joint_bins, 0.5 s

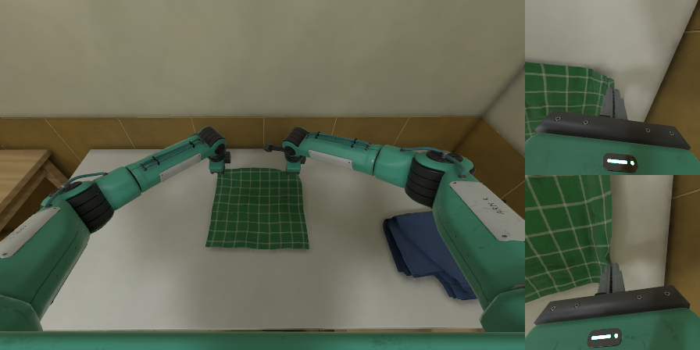R joints 71 18 -94 64 62 -61 -36, 753 -107 871, 31 0 -95, 95 0 31, 2. L joints 60 23 -73 66 50 -69 134, 755 161 873, 32 0 -95, 95 -1 32, 1. Torso joints 756. Base. Head 0 49. Camera 136 1 1544, 66 0 -75, 0 -100 0

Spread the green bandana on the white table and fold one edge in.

130 147 125 176 107 120 160 6 124 147 124 173 118 120 151 7 129 128 128 128 128 128
